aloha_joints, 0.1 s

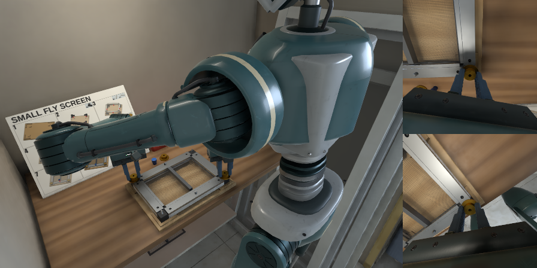R joints 64 13 -107 118 -123 83 -37, 233 4 880, 0 0 -100, -53 -85 0, 24. L joints 71 46 -98 93 -105 70 28, 458 231 880, -1 0 -100, 38 92 0, 25. Torso joints 498. Base. Camera -208 524 1479, 61 -58 -54, -71 -71 -4
[1.242, 0.794, -1.706, 1.620, -1.827, 1.223, 0.496, 0.22, 1.121, 0.221, -1.872, 2.055, -2.149, 1.457, -0.642, 0.22, 0.498, 0.000, 0.000, 0.000]

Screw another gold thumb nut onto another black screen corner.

[1.275, 0.789, -1.757, 1.617, -1.802, 1.191, -0.032, 0.13, 1.019, 0.246, -1.786, 2.051, -2.203, 1.539, -0.172, 0.13, 0.499, 0.000, 0.000, 0.000]
